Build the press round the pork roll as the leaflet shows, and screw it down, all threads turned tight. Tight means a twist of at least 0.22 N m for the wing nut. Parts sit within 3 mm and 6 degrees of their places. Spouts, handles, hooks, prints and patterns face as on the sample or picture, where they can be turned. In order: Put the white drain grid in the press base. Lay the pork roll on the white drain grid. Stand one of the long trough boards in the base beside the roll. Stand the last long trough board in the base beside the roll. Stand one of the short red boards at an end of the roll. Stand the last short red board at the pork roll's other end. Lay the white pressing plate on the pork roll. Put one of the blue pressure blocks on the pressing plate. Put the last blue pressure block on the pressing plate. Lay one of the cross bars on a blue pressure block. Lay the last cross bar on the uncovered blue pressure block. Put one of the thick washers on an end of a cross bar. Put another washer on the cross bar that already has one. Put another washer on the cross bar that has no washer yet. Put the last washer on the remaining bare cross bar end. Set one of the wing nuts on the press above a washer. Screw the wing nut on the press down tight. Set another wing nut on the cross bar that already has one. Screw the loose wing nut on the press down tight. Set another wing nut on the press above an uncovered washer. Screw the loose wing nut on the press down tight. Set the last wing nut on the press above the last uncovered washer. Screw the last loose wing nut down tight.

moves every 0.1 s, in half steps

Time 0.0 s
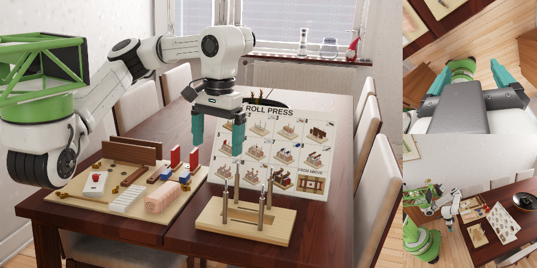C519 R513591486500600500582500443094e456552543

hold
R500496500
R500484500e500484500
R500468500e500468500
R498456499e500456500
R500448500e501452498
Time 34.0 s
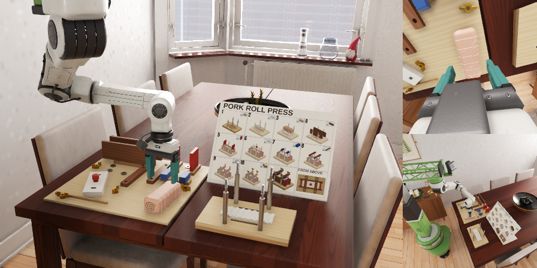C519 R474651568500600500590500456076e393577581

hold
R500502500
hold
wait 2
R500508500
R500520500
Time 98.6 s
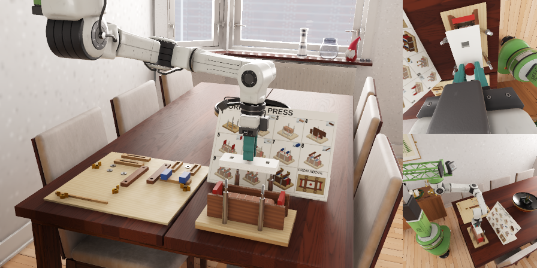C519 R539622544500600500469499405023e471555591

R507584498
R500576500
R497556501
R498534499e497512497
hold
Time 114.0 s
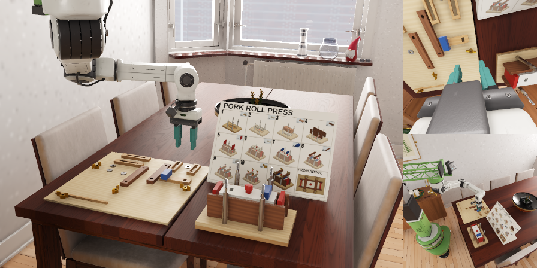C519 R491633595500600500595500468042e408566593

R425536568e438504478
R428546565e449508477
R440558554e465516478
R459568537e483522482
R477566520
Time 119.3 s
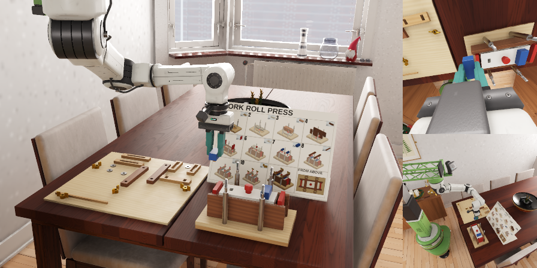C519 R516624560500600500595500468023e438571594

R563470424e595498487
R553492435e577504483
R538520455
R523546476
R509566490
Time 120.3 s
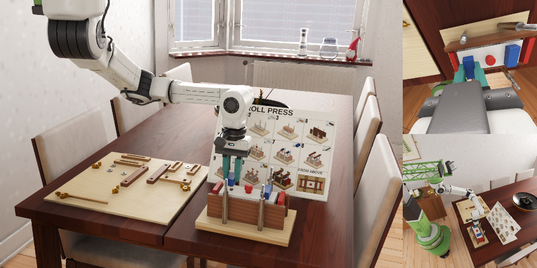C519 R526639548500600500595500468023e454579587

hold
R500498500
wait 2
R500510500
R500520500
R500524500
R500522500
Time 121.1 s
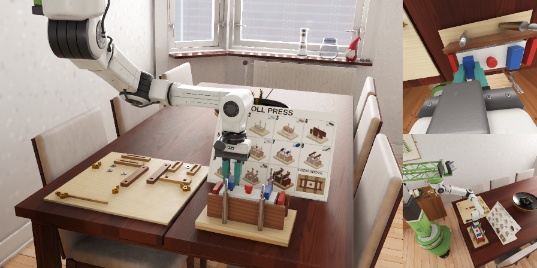C519 R527642548500600500595500468023e453581586

R500520500
R500514500
R500506500
hold
hold
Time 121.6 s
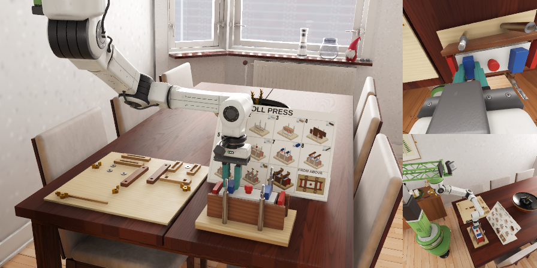C519 R526645548500600500595500468023e453582585

hold
hold
R501502498500500500521
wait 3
R500500500
hold
hold
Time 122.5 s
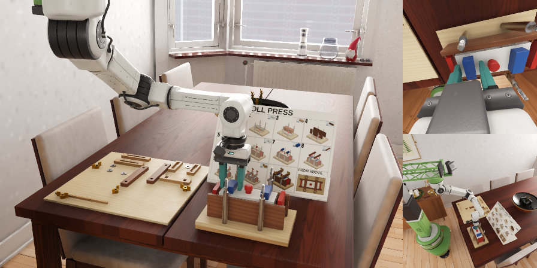C519 R527645548500600500595500468044e453582585

hold
R500492500
R500478500
R500456500e506478513
R498434499e509468518
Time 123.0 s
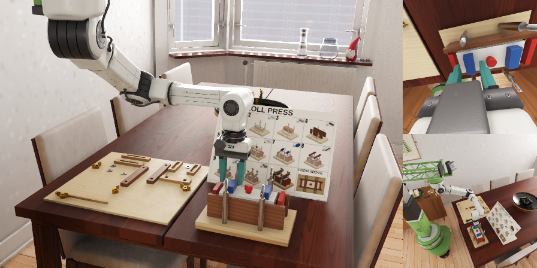C519 R527639548500600500595500468044e453580587

R497424503e506466519
R489428507e501470517
R474446521e477476520
R452470539e445484520
R433492556e416492519
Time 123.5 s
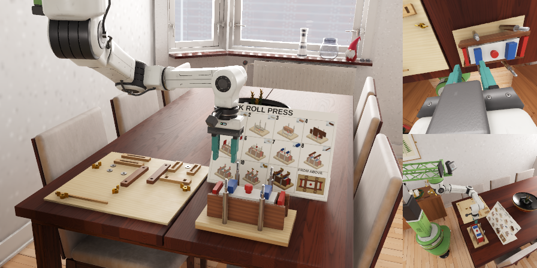C519 R521625552500600500595500468044e449573592

R423512563500502500500e399496513
R418522566e393498507
R418526566e392496501
R420528566e396494496
R420528566e398490490
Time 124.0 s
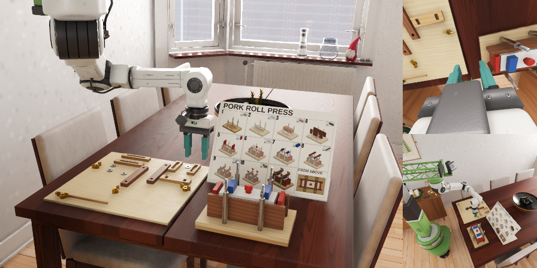C519 R498632571500600500594500467044e421572593

R417528568499502502500
R417526568
R420526566
R420528566e418484475
R418528566500502500500e425482473
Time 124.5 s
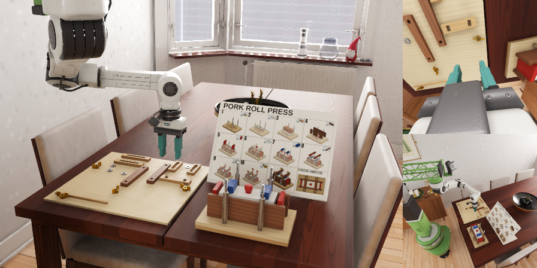C519 R476639589500600499594500466044e397569588

R419526568e431484471
R420526566e440490470
R420528566502500501500e446488472
R420530566e454490474
R420530566500502500500e462494475
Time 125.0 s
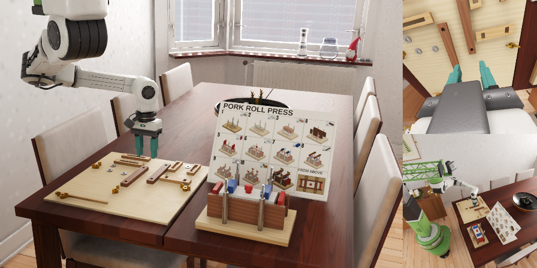C519 R455647607500600500594500465044e381566580

R428536559500502500500e471500478
R443542547
R464544528
R483540513
R497528503
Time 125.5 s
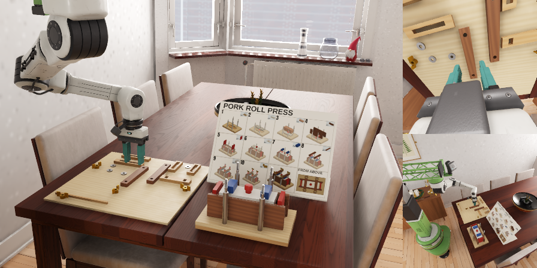C519 R444657615500600500594500465044e378568576

hold
R500502500
hold
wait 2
R500510500
R500524500
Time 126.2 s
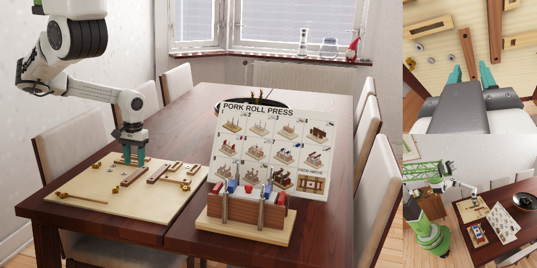C519 R444660616500600500594500465044e378570576

R500542500
R500552500
R500546500
R500532500
R500516500
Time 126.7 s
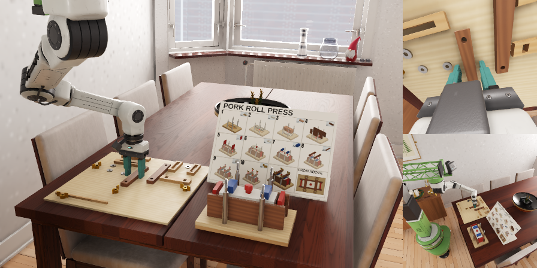C519 R444670616500600500594500465044e381576574

hold
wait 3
R498500499500500500460
R500500500500500500460e501494504
R500500500500500500460
hold
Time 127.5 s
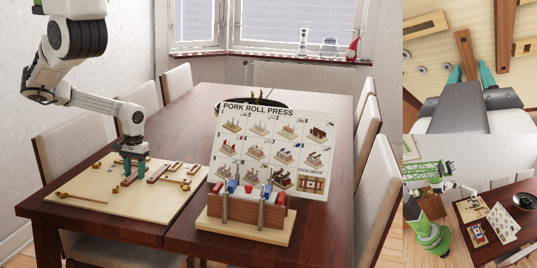C519 R444671616500600500593500464044e382576575

hold
R500498500500500500463
hold
hold
R500492500
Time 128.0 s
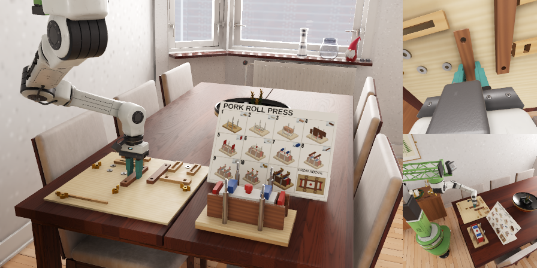C519 R444671616500600500593500465025e382576575

R500478500
R508460494
R525446481
R549444465
R569448451e518486523
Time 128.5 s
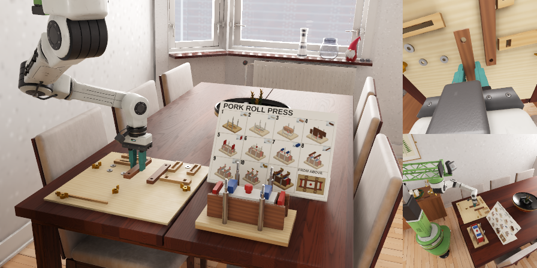C519 R449660612500600500593500465025e381572576

R579452444e531492527
R585456439500498500500e541500528
R587458438e548504528
R587460438e555506531
R585460439e562506531
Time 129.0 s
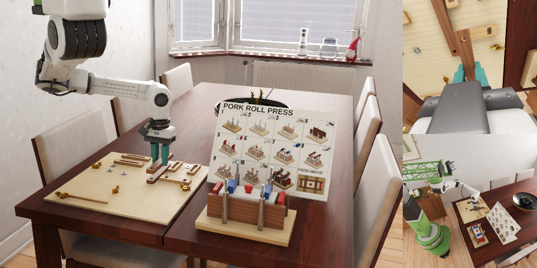C519 R471649596500600500594500465025e392571584

R585460439e569506529
R585458439e575506527
R585458439500498500500e582506527
R585458439e587506524
R586458437e592504520
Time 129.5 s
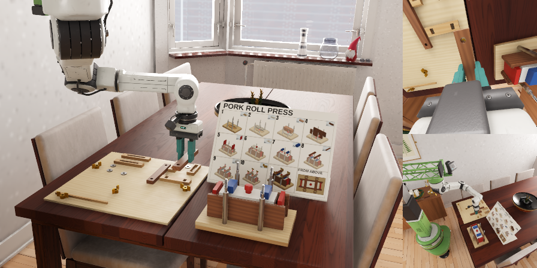C519 R494638580500600500594501466025e412573591

R587458438e598502515
R587460440e602500510
R585460439e603496506
R585458439e602492502
R585458439498498499500e607488495
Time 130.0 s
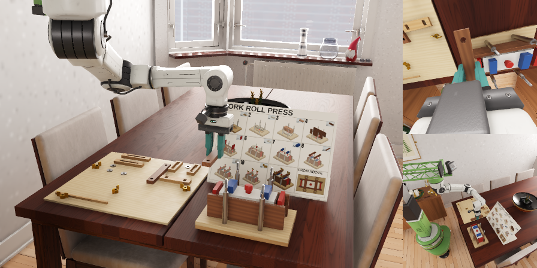C519 R514628566499600500594501466025e440572593

R585458439e605486488
R585460439e605484482
R587462438501500498500e604480477
R585472439e600482470
R582486441e594486463
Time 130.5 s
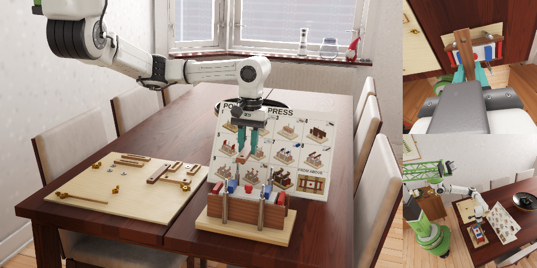C519 R537618550500600500595500467025e468568588

R571508449501498498500
R552532462
R530544478
R514544490
R505530497
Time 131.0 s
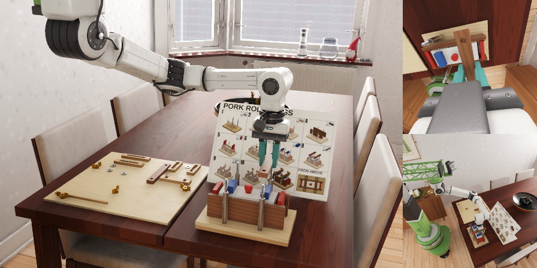C519 R551625539500600500595500468025e479570580

R500514500
hold
hold
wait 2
R498512499
R498524499
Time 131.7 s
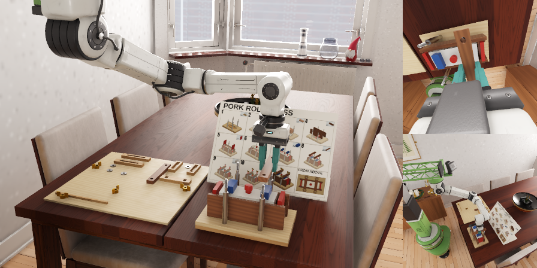C519 R551627539500600500595500468025e479572580

R500532500
R500536500e495510496
R500542500
R499544502
R500536500
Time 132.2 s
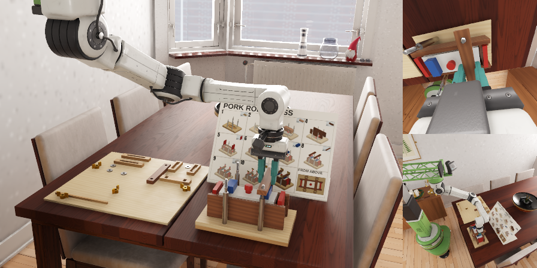C519 R551638540500600500595500468025e478576578

R498522499
hold
R500502500
hold
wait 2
R500498500500500500519
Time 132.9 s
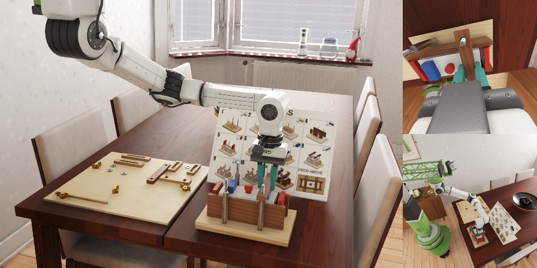C519 R551641540500600500595500468025e477577577

hold
hold
hold
hold
hold
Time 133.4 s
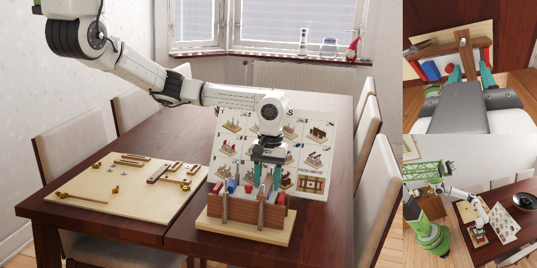C519 R551641540500600500595500468044e477577577

R499492497
R499478497
R500456500
R499432502e507468517
R493420508e503460524
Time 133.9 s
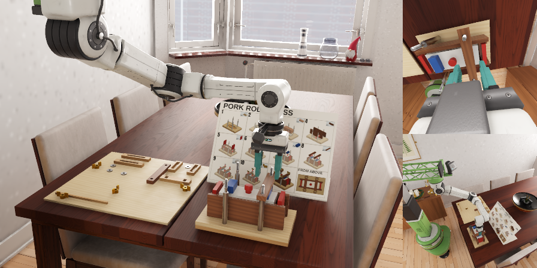C519 R551632539500600500595500468044e478574579

R482422517
R466438533
R448458550
R435480565e424494540
R426500573e412500539
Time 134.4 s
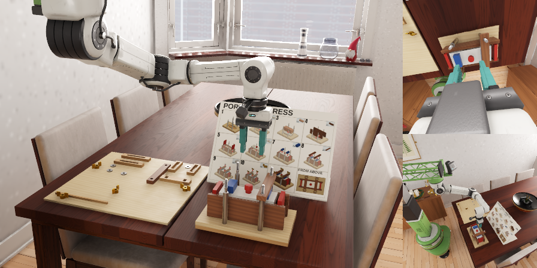C519 R539618552501600500595499468044e467568588

R423516576e403506532
R423524576e402510525
R425528575e404510517
R426532573e406510511
R426534573e408508506
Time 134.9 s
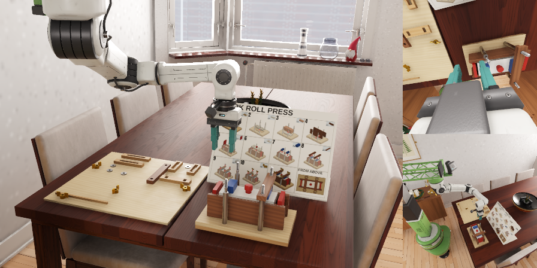C519 R521624570500600500595500468044e441570594

R426534573e410506500
R426534573e413504497
R428534573e418502494
R426534573e421500491
R426532573
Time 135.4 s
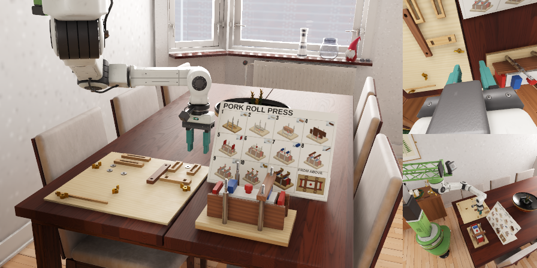C519 R499635591500600500595500468044e418572593

R425532575
R426534573
R426534573e444496484
R426534573e452494486
R426534573e456496486
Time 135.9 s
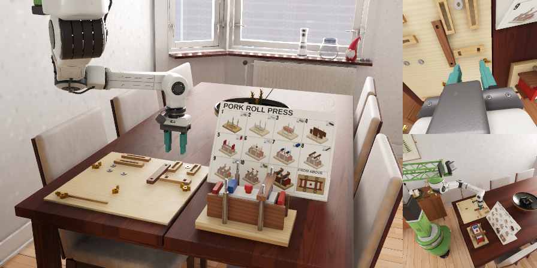C519 R479644610500600500595500468044e402571589

R428536573
R435540565
R447548552
R466548533
R484542516
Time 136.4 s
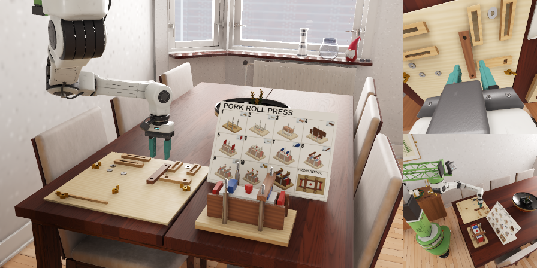C519 R466655624500600500595500468044e396574585

R497528503
R501512498
hold
hold
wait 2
R500510500
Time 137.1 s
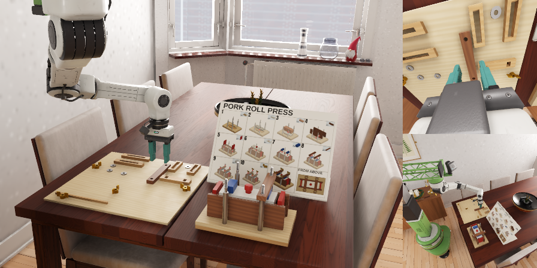C519 R466658624500600500595500468044e397576584

R500524500e508506501
R500542500
R500550500
R501548498
R501534498
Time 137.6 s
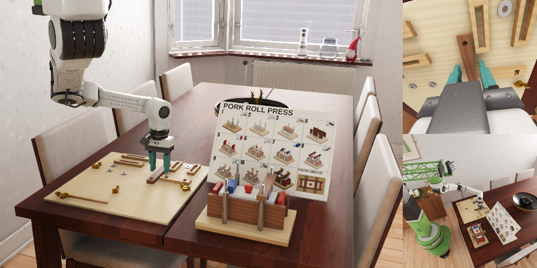C519 R466669624500600500595500468044e400580583

R501516498
R500504500
hold
R500500500499500502500
hold
hold
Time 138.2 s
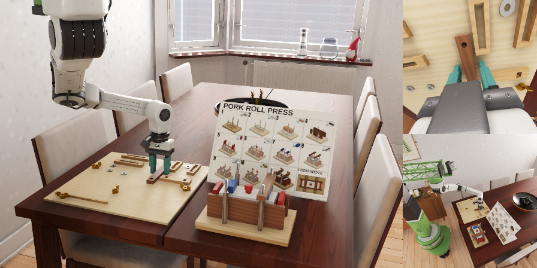C519 R466671624499600500595500468044e402581583

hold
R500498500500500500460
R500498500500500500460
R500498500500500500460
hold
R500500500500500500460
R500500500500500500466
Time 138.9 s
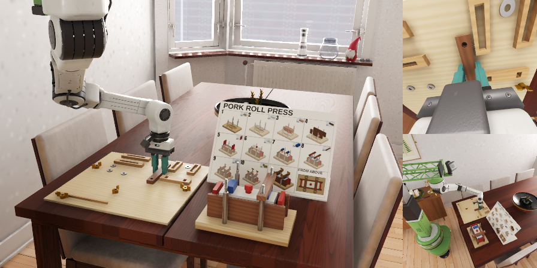C519 R466670624499600500595500468026e402581583

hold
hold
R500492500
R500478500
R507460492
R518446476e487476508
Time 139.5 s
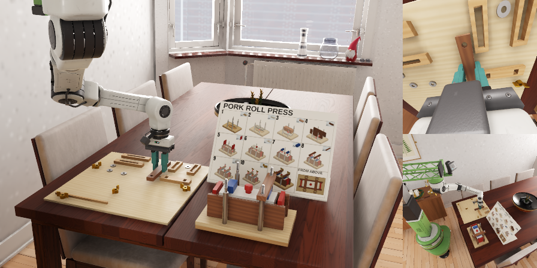C519 R466666624499600500595500468025e400580583

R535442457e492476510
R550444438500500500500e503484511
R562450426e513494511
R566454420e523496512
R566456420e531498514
